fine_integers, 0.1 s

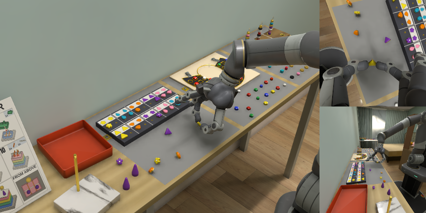R 461 -191 61, 34 22 -91, 71 -70 9, 17, tips 0 -23 158, 30 114 165, 0 18 160, -30 114 166. Base. Camera 217 899 939, 27 -76 -59, -93 -37 5
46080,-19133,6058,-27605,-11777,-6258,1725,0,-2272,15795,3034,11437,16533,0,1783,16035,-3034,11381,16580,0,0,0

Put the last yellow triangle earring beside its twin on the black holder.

46827,-18630,7155,-28542,-10366,-5885,239,0,-2073,15710,3034,11320,16595,0,1577,15899,-3034,11281,16580,5,0,4
